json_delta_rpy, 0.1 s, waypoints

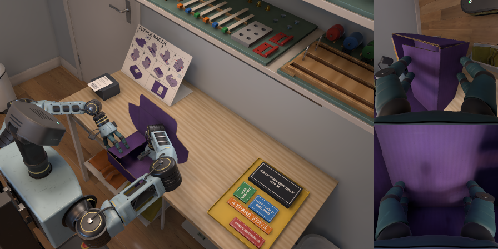R 498 -21 795, -6 0 -100, 2 100 0, 112, tips 18 -66 131, 19 66 131, -19 67 131, -19 -67 131. L 416 119 850, 0 -74 -68, -1 68 -74, 91, tips 18 53 131, 19 -54 131, -19 -53 131, -19 53 131. Base. Camera -108 -674 2031, 54 43 -73, 69 -72 8

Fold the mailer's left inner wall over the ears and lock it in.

{"right": {"position": {"x": -0.4, "y": -1.4, "z": -9.9}, "rotation": {"roll": 0.2, "pitch": 0.9, "yaw": 0.1}, "thumb": {"thumb_x": 0.2, "thumb_y": 0.0, "thumb_z": -1.0}, "index": {"index_x": 0.0, "index_y": 0.0, "index_z": -0.3}, "middle": {"middle_x": 0.0, "middle_y": -2.6, "middle_z": 1.3}, "ring": {"ring_x": 0.0, "ring_y": 8.2, "ring_z": 3.0}}, "left": {"position": {"x": 1.5, "y": -0.3, "z": -1.2}, "rotation": {"roll": 0.3, "pitch": 0.1, "yaw": 0.0}, "grip": 0.80, "thumb": {"thumb_x": 0.3, "thumb_y": -1.0, "thumb_z": 0.5}, "index": {"index_x": 0.0, "index_y": 0.4, "index_z": 0.7}}, "base": {"forward": 0.1, "left": 0.1, "turn_left": 0.0}}
